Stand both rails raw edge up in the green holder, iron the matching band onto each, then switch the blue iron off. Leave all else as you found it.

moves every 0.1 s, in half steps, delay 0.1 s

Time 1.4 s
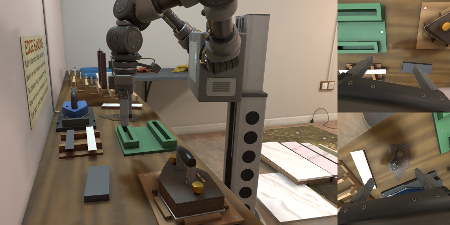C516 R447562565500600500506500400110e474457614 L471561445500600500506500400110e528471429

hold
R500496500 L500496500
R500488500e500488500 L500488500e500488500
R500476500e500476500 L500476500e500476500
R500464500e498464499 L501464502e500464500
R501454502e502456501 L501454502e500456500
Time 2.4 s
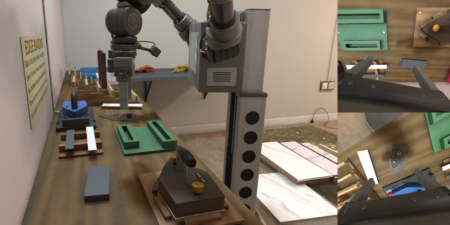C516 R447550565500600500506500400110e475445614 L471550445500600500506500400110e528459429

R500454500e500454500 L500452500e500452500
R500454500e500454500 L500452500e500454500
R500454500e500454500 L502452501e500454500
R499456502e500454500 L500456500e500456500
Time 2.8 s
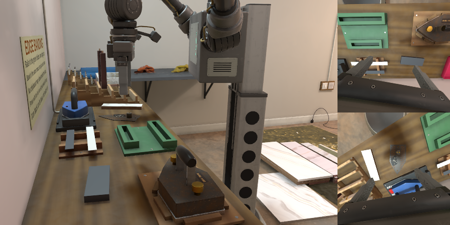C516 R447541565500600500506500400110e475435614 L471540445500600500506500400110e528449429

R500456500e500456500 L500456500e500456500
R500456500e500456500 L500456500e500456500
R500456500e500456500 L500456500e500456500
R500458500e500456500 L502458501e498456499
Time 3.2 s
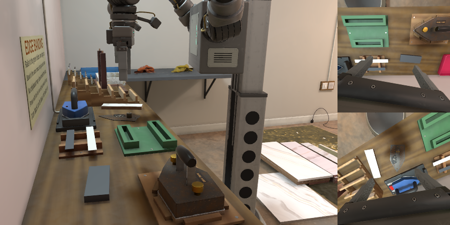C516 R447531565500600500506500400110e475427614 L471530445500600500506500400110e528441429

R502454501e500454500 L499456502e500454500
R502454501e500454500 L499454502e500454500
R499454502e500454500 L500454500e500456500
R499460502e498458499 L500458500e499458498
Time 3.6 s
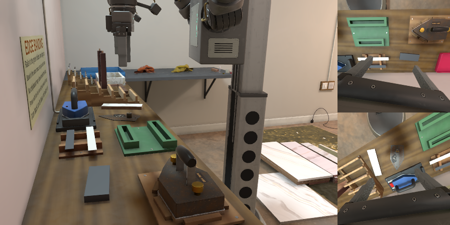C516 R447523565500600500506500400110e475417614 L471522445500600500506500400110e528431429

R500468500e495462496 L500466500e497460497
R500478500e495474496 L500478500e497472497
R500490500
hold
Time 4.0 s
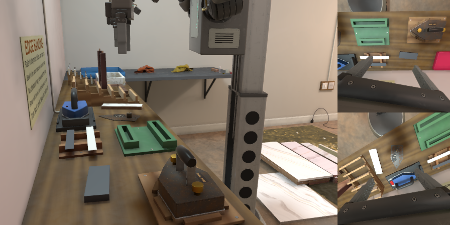C516 R447515565500600500506500400110e474410614 L471514445500600500506500400110e528424429

hold
hold
hold
hold
L501500496
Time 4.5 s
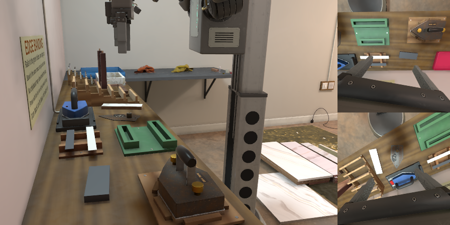C516 R447515565500600500506500400110e474410614 L471514445500600500506500400110e528424429

L505500489
L507500481501500502500
L510500474501500504500e528506489
L514502466503498505500e532508488
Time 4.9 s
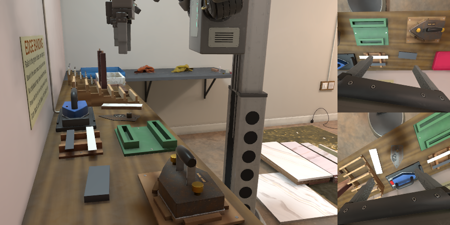C516 R447515565500600500506500400110e474410614 L472514442499600501506501400110e529425428

L517504461503498505500e537512486
L518508457502500507500e543520481
L522514452502500507500e545526480
R500500500 L526520451504502507500e550532479
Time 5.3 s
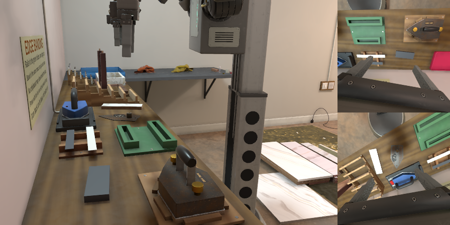C516 R447515565500600500506500400110e474410614 L475515434495600502506503400110e537427425

L528526452506502508500e550538479
L530534454506504508500e548544478
L528540458507506506500e544552477
L527550464507510506500e542560477
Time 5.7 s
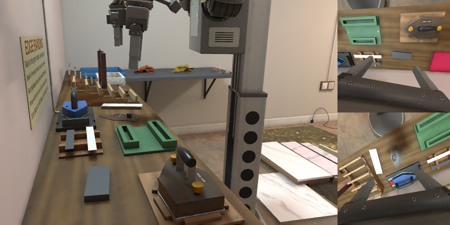C516 R447515565500600500506500400110e474410614 L481521425490599507504507400110e547435420

L525558470509512507500e533566478
L521566479509514507500e531568480
L516572488509518507500e520574481
L509576496509522507500e509574484
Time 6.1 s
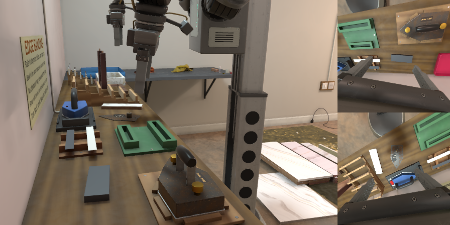C516 R447515565500600500506500400110e474410614 L485533419486598514494514401110e554448416

L501578504509526505500e496578484
L492578514507530504500e487574486
L485576523505534505500e476576489
L480574526503536505500e467568493
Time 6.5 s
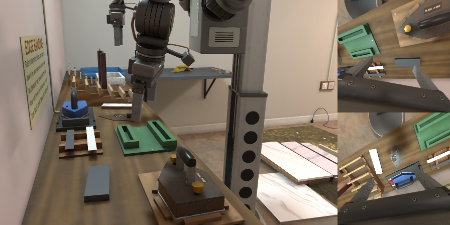C516 R447515565500600500506500400110e474410614 L485549420486596523475519405110e554463412

L471566529502538507500e457558496
L468562531500540506500
L465552529498542506500
L461546526495544505500e441542502
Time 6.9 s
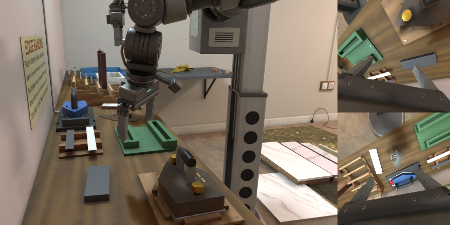C516 R447515565500600500506500400110e474410614 L479562426489595528450519416110e546475412

L459536522493544504500e438528505
L458526515489544503500e434506506
L460518509487544503500e433494508
L460510501486542504500e441488510
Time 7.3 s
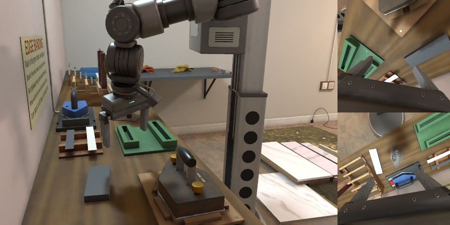C516 R447515565500600500506500400110e474410614 L471569430495597525426513434110e534481413

L462502495484540504500e443486509
L466498488485536502500e451482513
L467492484483534501500e453480512
L470488481483530501500e459474511
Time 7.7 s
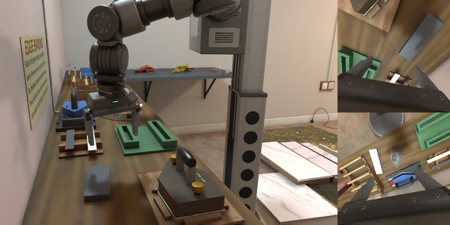C516 R447515565500600500506500400110e474410614 L464570429498599517411506456110e522478415

L472486480485528502500e466478509
L475482478485524500500e468478510
L481482478488520499500e472478511
L485484481488516499500e476480510
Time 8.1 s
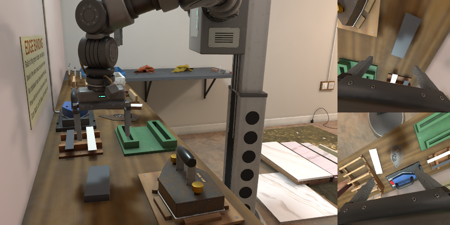C516 R447515565500600500506500400110e474410614 L458567425500600506404501473110e515474417

L488486484490512499500e486484504
L491490489494510500500e491488504
L494492492496506501500
hold
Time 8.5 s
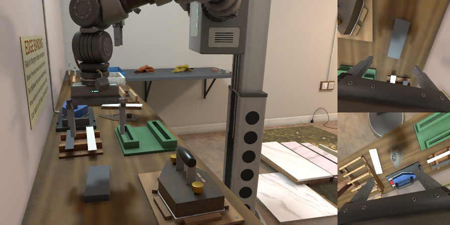C516 R447515565500600500506500400110e474410614 L456564421500600501402500481110e512471419

hold
hold
L501518498500500500466
L501540496
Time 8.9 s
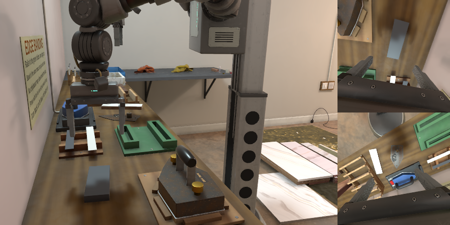C516 R447515565500600500506500400110e474410614 L456564421500600500402500481110e511470419

L502570492
L501584490
L501578488
L500558492
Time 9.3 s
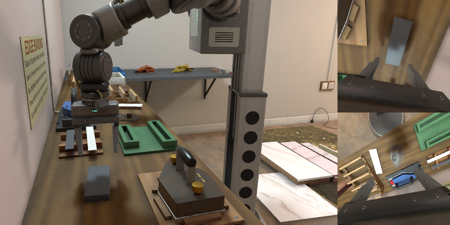C516 R447515565500600500506500400110e474410614 L456578419500600500402500481076e508475420

L501532496
hold
hold
hold
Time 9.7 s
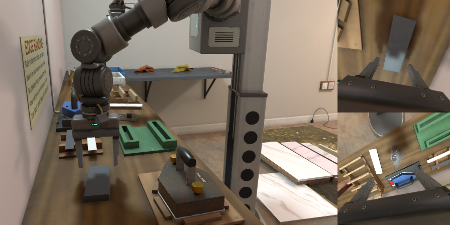C516 R447515565500600500506500400110e474410614 L456584419500600500402500481076e506479421

hold
L500512500
L501524498
L501530498
L501528498
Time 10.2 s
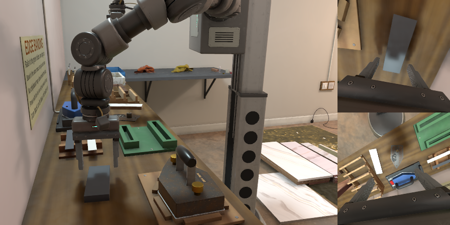C516 R447515565500600500506500400110e474410614 L456586419500600500402500481076e506480421

L500526500
L500522500
L500514500
hold
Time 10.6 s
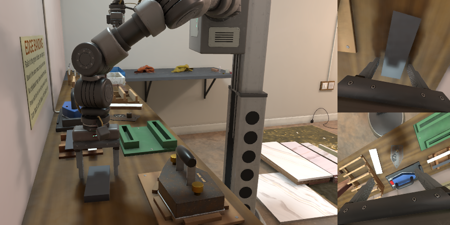C516 R447515565500600500506500400110e474410614 L456592418500600500402500481076e504483422

hold
hold
L499500502500500500460
L499500502500500500460
L500500500500500500460
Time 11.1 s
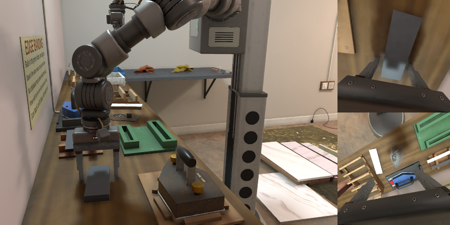C516 R447515565500600500506500400110e474410614 L456593418500600500402500481076e504484422

L500500500500500500460
L502500501500500500490
L502500501500500500490
L500490500500500500490
L500472500e507478496
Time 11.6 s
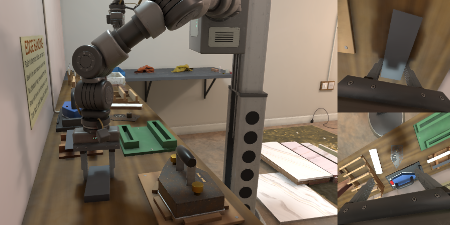C516 R447515565500600500506500400110e474410614 L456593418500600500402500481054e504484422

L500450500
L502432501
L500418500
L499406502
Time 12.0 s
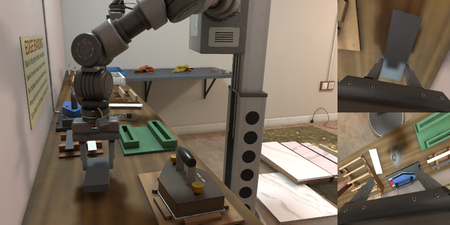C516 R447515565500600500506500400110e474410614 L456586418500600500402500481054e506479421

L499400502
L500398500
L500408500
L500428500e509470498
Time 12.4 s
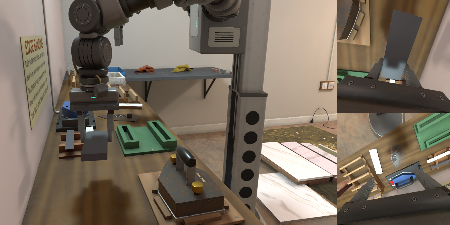C516 R447515565500600500506500400110e474410614 L456565418500600500402500481054e512471418

L499454502e504476501
L500478500
hold
hold
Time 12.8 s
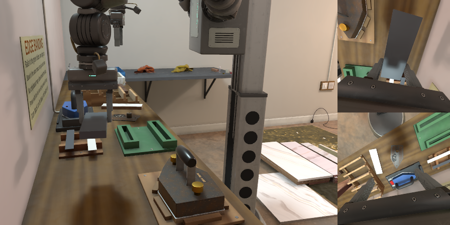C516 R447515565500600500506500400110e474410614 L456555418500600500402500481054e514467418

hold
hold
B500500505
B500500515
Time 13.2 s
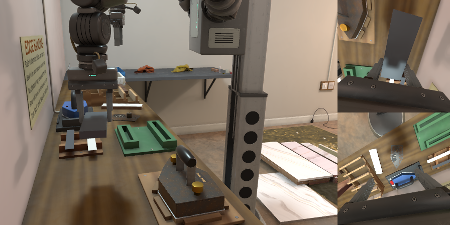C516 R447515565500600500506500400110e474410614 L456555418500600500402500481054e514466418

B500500527
B500500538
R503498497 L505500497 B500500548
R503500497 B500500557
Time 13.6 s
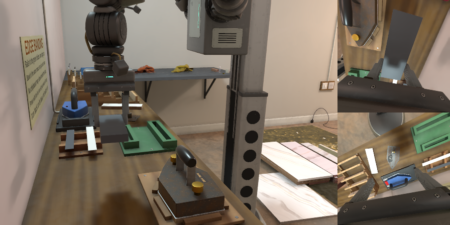C516 R448515555500600500514500401110e472410608 L470555410500600500404500473054e524466415

B500500563
L502498501 B500500569
R500498500 B500500574
B500500578
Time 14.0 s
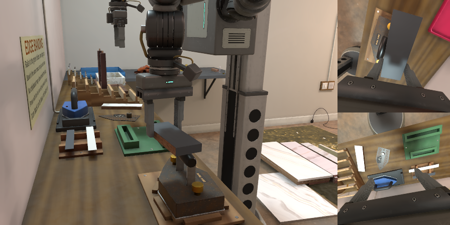C516 R453515536500600500531500405110e467410591 L499555397500600500410500457054e554467411

B500500580
L502498501 B500500582
B500500581
B500500577
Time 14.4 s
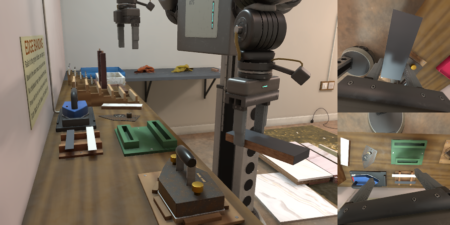C516 R464515511500600500552500415110e465410568 L542555387500600500422500437054e593467414

B500500573
B500500567
B500500561
L498498501 B500500553
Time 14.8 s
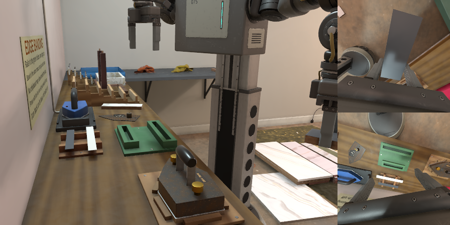C516 R482515490500600500571500430110e468410547 L587555388500600500440500420054e626467425

B500500544
B500500533
R497500503 L496498501 B500500522
B500500511
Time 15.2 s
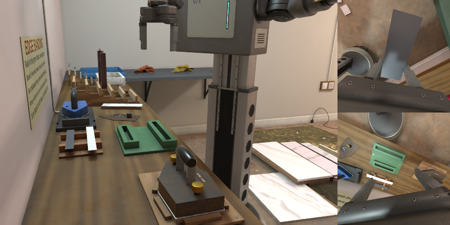C516 R492515481500600500579500438110e473410535 L608555392500600500449500414054e646467435

R495500503 L494498500
hold
hold
hold
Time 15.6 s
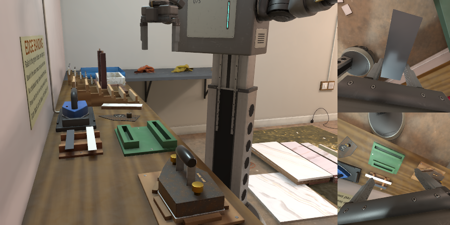C516 R493515480500600500580500440110e473410533 L610555393500600500451500413054e648467436

hold
R503506497499514498460 L479500515503508505500
R502512492497530495460 L455502533503518511500
R504522487499550489460 L428504550505530520500
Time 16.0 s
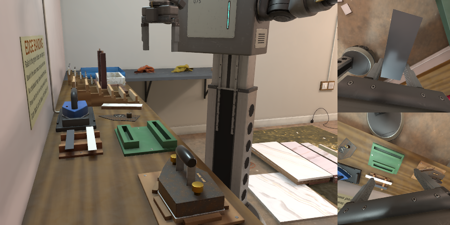C516 R493515480501600499576499435099e473410533 L608555394498600501448500415054e648467436

R507528483497568487460 L412506562506536524500
R510534478501580484464 L399506569506540529500
R511536476501584482500 L399506571504540530500e504508501
R509536476504586480500 L399506571503542532500e501506498
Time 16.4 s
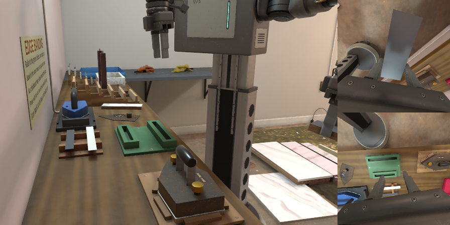C516 R495521476509600497538493408042e465417530 L591556407482598507429492430054e649469437

R511536476505586481500 L398506573501540534500e499512498
R511534476508584479500 L400506574499540533500e495514495
R511536476510584478500 L401504572497538534500e491516493
R511536476513584477500 L399504571495538534500e485516487
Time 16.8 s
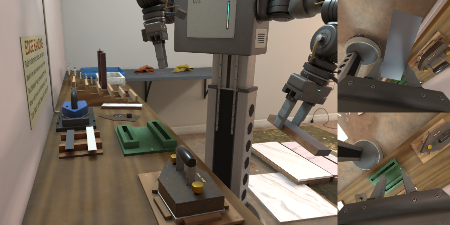C516 R497528471520598492479497402041e456429527 L571558421464592514416475451054e648471436

R511534476515584477500 L399504571492536535500e481520486
R510536478517582476500 L399504571492536537500e475524485
R510534478518582474500 L401502572490536537500e468526483
R511536476520580472500 L401504572487534538500e463532483
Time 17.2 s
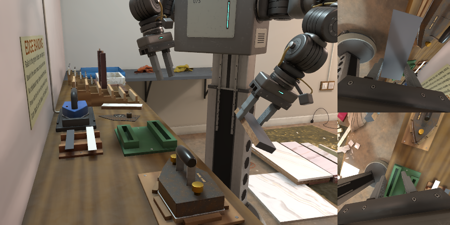C516 R499536466530595488430514430041e449441524 L551559435448583521415453475054e644474434

R509534476522580473500 L399502569487532538500e455532481
R508534477527578472500 L401502570485530539500
R511532476527578472500 L401502570483528539500
R511532476529574471500 L401502570482526541500
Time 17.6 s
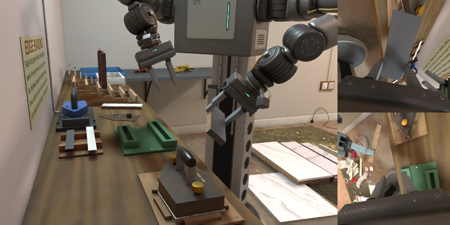C516 R501543462541590484409537480041e443456524 L532560449434570527427432498054e635481430

R510532480528568473500e484560499 L406502567481526538500
R507526483523554477500 L422502557483520532500
R505516489517538484500 L438502543487514525500
R504510495508520492500 L466502526493508517500
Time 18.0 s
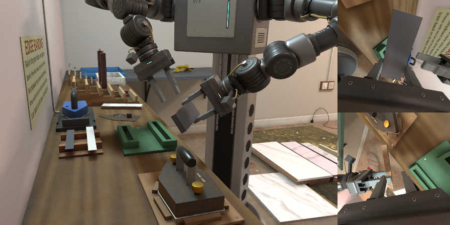C516 R503548458548586481417551523041e440468523 L516560460424557531444418515054e623490428

L487498509
R502500501500500500500
hold
hold
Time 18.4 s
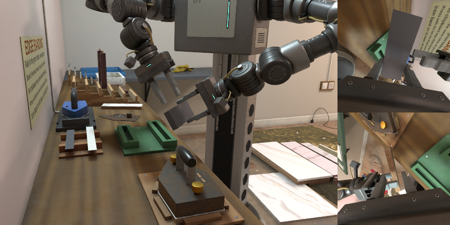C516 R503549457549585480421553532041e439471524 L512560463421553532451415520054e621494428

hold
R509512496
R519524493
R525534493
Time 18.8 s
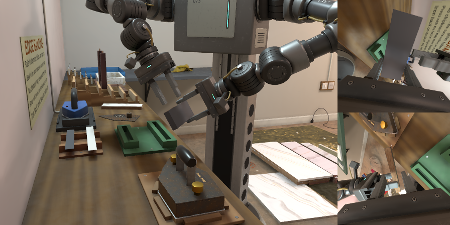C516 R504550457549585480421553532041e440471523 L512560463421553532451415520054e621494428

R521532491
R519530493
R516526494
R509516496
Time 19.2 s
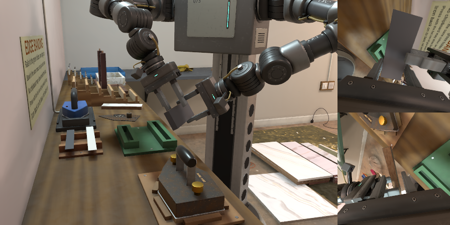C516 R508557455549585480421553531041e444476520 L512560463421553532451415520054e621494428

hold
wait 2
R499500502500500500460
R500500500500500500460
R500500500500500500460
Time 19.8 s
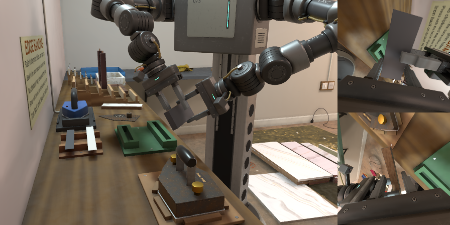C516 R509558455549585480421553532041e445477520 L512560463421553532451415520054e621494428

R500500500500500500472
R502498501
hold
hold
hold
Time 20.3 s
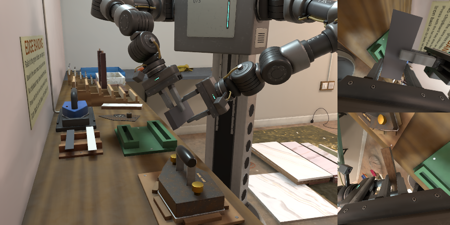C516 R509558455549585480421553532016e445477519 L512560463421553532451415520054e621494428

L499500502500500500514
R502500501500500500500
hold
hold
R498498501 L509494496
